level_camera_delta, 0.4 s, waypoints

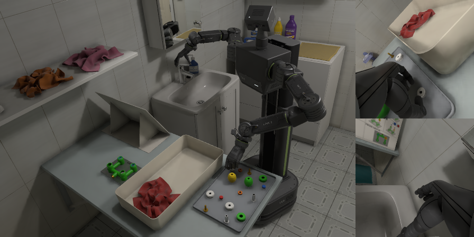R -57 831 1920, 0 100 0, -100 0 -4, 81, tips 13 -10 103, 18 89 104, 3 90 105, -11 90 102, -24 88 86. L 151 1012 1050, 0 100 0, 73 0 68, 16, tips 14 -19 91, 14 -59 92, 5 -37 62, -8 -33 56, -18 -33 50. Base. Camera 1038, -6 55 83, 99 11 0

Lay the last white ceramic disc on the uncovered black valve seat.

R500500500t500500500 L498521498499501500501t500500500m500500500r500500500l500500500 B500500500
